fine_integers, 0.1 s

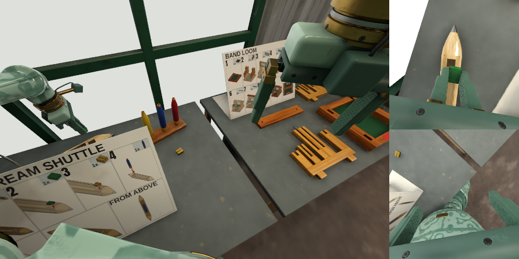R 333 -102 1210, 0 0 -100, 0 -100 0, 110. L 417 503 942, 9 -10 -99, -69 -73 1, 18. Camera 136 17 1386, 63 14 -76, 21 -98 0
33300,-10187,121009,31398,31,-56,11000,41665,50333,94234,28632,-11354,1898,1849

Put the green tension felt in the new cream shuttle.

33305,-10199,121002,31396,29,-62,11000,41813,50669,90581,29281,-9878,2054,0
